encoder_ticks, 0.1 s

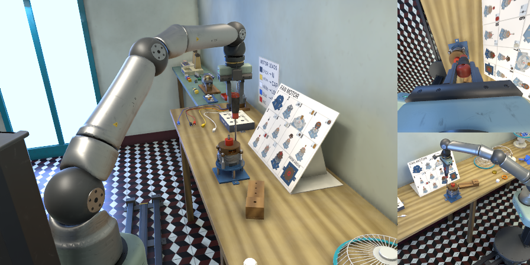R joints 9 49 -29 48 22 87 129, 660 -237 278, 1 1 -100, 36 -93 -1, 29. Torso joints 507. Base. Camera -439 -409 610, 89 25 -38, 25 -97 -7
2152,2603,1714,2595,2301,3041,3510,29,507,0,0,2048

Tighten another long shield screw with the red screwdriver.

2145,2607,1695,2591,2311,3048,3614,21,507,0,0,2048
